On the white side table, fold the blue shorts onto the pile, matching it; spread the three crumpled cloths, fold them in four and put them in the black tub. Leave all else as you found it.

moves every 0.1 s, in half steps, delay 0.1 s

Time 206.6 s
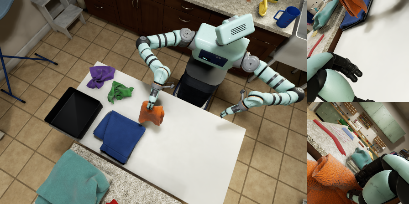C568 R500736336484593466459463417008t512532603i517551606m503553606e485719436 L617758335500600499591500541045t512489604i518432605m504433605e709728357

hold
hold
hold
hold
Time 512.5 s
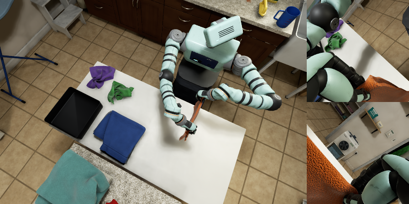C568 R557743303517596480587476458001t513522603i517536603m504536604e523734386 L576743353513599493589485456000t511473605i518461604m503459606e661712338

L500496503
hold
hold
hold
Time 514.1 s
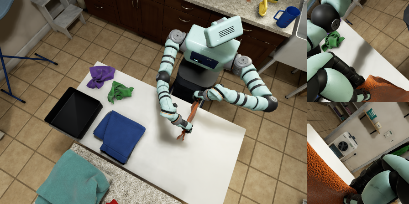C568 R550750306521595478586472458001t513522603i517536603m504536604e514746389 L570750356516598493588483456000t511473605i518461604m503459606e651715336

R432520539496500491500 L434520535496500495500
R426520541497498492500 L428518540496500495500
R423522541498498494500 L423522541
R423524541496500495500 L423524541499500498500
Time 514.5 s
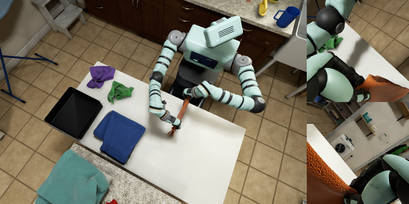C568 R535755314527593475584465459001t513522603i517536603m504536604e504756397 L555755363519598491588479457000t511473605i518461604m503459606e633715336

R425528540498500497500 L425528540499500498500
R430538536500500497500 L429538539497500500500
R436548534 L434548535
R442558532 L441558531
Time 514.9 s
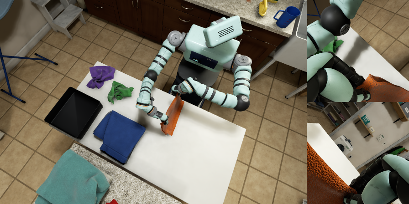C568 R519763321529592474583462459001t513522603i517536603m504536604e496764405 L538763371521597490587476457000t511473605i518461604m503459606e615719340

R443564531 L445564530
R447564529 L448564528
R450560526501500504500 L450564526501500504500
R456558524 L453560524
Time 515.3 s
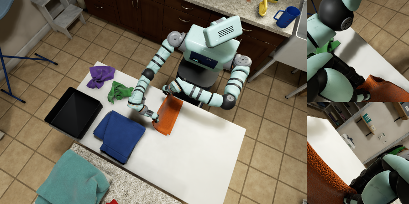C568 R506778328529592474583463459001t513522603i517536603m504536604e492770412 L526777377521597490587477457000t511473605i518461604m503459606e603728345

R459556525502500503500 L458556523501500504500
R460550524502500503500 L461552521
R462544520 L462548520
R467538519501500502500 L466540517
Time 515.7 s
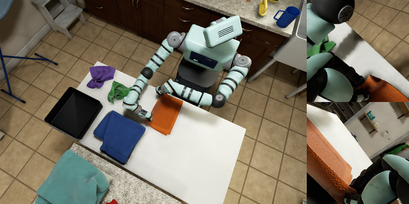C568 R496790332527593475584465459001t513522603i517536603m504536604e490773416 L516790382520598491588478457000t511473605i518461604m503459606e595737351

R471530518 L470532517
R484516512 L484516509
L498504504
hold
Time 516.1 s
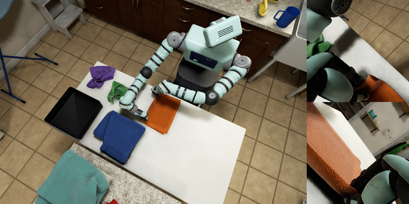C568 R490796335527593476584465459001t513522603i517536603m504536604e489774417 L510796385519598491588479457000t511473605i518461604m503459606e591740354

hold
hold
hold
R503496500 L504496499
R506496498
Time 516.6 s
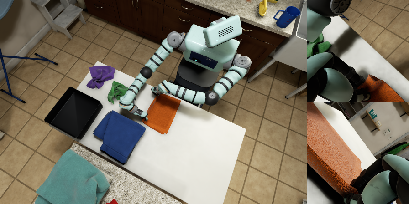C568 R491796335527593476584465459001t513522603i517536603m504536604e489774417 L510796384519598491588479457000t511473605i518461604m503459606e591740354

L504496499
hold
hold
R501496502t504536483 L501496502t507460478
R500496503t503530489i498487492m501496496 Lt505467484i497516490m501508494
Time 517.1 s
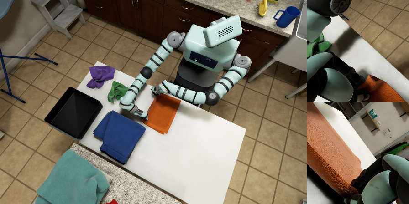C568 R491796335527593476584465459001t513522603i517536603m504536604e490774417 L510796384519598491588479457000t511473605i518461604m503459606e591740354

R501494504t501510498i500509501m499515501 L500496503t502491497i500493501m500490500
R501494504t499489502i501526503m500528502 L500494503t501513500i500474501m500476500
R498494504t499483501i500531501m501528501 L500494503t501519500i500473501m498477500
R496494505t499479500i499529499m502524499 L500494503t501523500i498474498m499482499
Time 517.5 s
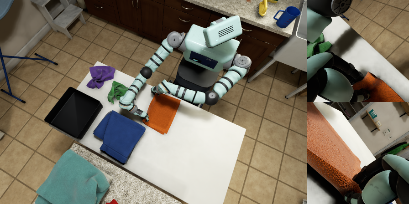C568 R490796335527593476584465459035t512514605i518562606m503562606e489773417 L510796385519598491588479457033t512483605i518438606m504438606e590740355

R498494504t500489500i499515499m501513499 L501494502t500512500i499488499m499490499
R498492504501500502500t500497500i500505500m500506500 L501492502501500502500t500504500i500496500
R496486505504500505500m500501500 L501486502502498503500t500499500m500498500
R496478505505502506500 L501480502502498506500i500502500
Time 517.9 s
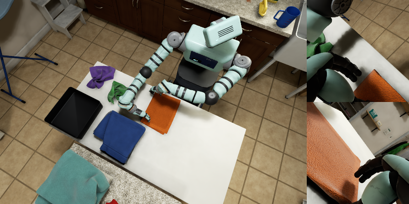C568 R489795336525594477585467458051t512507605i518571605m503571605e488772417 L509794385518598492588480458048t512491605i518430605m503431605e591740355

R496470505506502508500 L501472502503498508500i500501500
R493464507507502510500 L502464503503498508500
R492460506507502510500 L502462503503498508500
R494460505507502507500 L503464500503496508500
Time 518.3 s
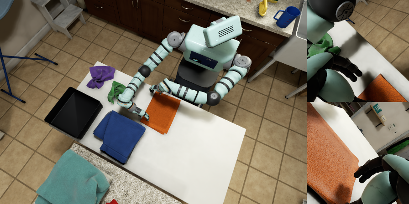C568 R486788337518596481586475456050t512508605i518571606m504571605e486769417 L509788385513599494590486459046t513490604i518431605m503431605e593737352

R495466506507508507500e495486494 L504468499503490508500e512480489
R496472508506514505500 L508472497503482508500
R497474510507520503500 L516474491502474506500
R497474512507526503500 L523476484502470506500
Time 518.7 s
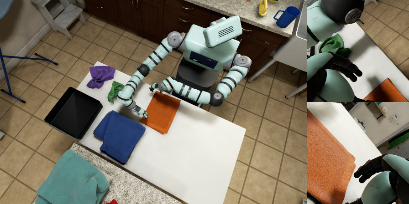C568 R485782338513598485582481446050t512508605i518571606m504571605e484767419 L510782384508600497595492470046t513490604i518431605m503431605e596732349

R499476516507528503500 L532476477502468506500
R503478518507528503500 L541478471501466504500
R504480519508526501500 L547480463499466506500
R504480522507526500500 L552480460499468506500
